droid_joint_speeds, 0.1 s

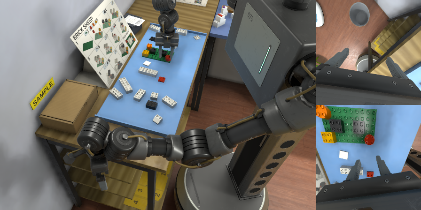R joints 85 78 -117 129 -65 -20 58, 295 -453 83, 0 0 -100, -98 20 0, 45. L joints 42 -9 1 69 -18 -113 22, 638 162 112, 0 0 -100, 0 -100 0, 110. Torso joints 805. Base. Camera 562 614 927, -14 -65 -75, -98 18 3

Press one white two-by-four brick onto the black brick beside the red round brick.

[-0.02, -0.69, -0.02, 0.28, -0.16, -0.18, 0.32, 0.58, 0.01, 0.00, 0.00, -0.03, 0.00, 0.01, 0.00, 0.00, -0.002, 0.000, 0.000, 0.00]
